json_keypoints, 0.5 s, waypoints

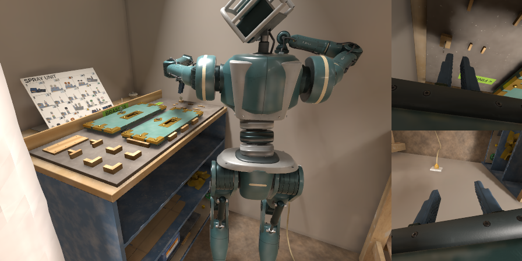R 359 -138 228, 0 -1 -100, 0 100 -1, 60. L 612 430 99, 6 23 -97, -95 31 2, 15. Base. Camera -906 136 461, 91 12 -39, 12 -99 -1
{"right": {"points": [359.3, -137.8, 347.8, 359.2, -178.6, 228.0, 358.9, -98.3, 227.6]}, "left": {"points": [604.9, 402.3, 215.2, 595.3, 435.1, 98.9, 628.1, 424.4, 98.3]}, "base": [0.0, 0.0, 0.000]}

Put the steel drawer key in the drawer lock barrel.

{"right": {"points": [359.3, -138.3, 347.5, 359.2, -179.0, 227.7, 358.9, -98.7, 227.4]}, "left": {"points": [626.1, 399.9, 204.2, 619.4, 434.6, 88.2, 651.8, 422.7, 87.9]}, "base": [-0.1, 0.1, 0.000]}
